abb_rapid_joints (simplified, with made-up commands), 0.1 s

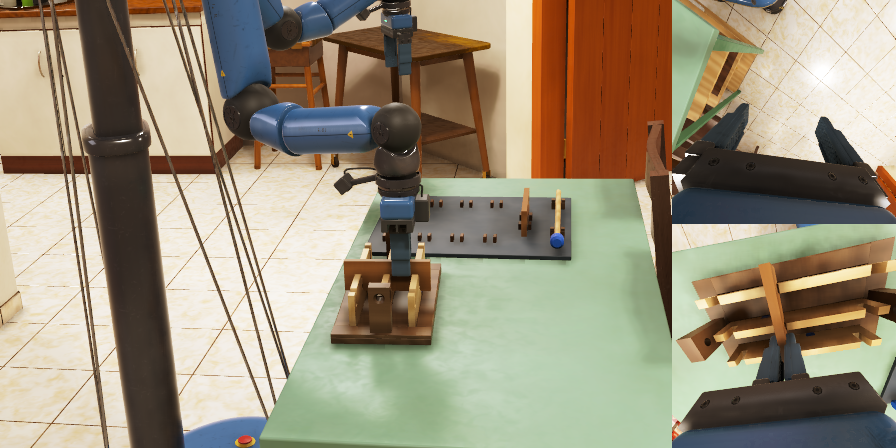R joints 57 1 98 0 -99 -34, 276 -522 79, 0 0 -100, 39 92 0, 9. L joints 17 26 88 0 -114 -17, 555 358 208, 0 0 -100, 0 100 0, 94. Torso joints 845. Base. Camera -169 -1976 705, 22 91 -34, 97 -25 -6
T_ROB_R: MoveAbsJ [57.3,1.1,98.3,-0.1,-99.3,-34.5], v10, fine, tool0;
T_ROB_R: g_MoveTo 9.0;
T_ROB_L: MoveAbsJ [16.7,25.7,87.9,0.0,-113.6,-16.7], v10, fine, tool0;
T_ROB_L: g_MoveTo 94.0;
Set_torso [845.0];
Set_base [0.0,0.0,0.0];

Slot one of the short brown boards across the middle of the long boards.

T_ROB_R: MoveAbsJ [57.3,1.0,97.4,-0.1,-98.3,-34.4], v40, fine, tool0;
T_ROB_R: g_MoveTo 0.2;
Set_base [0.0,-0.1,0.0];
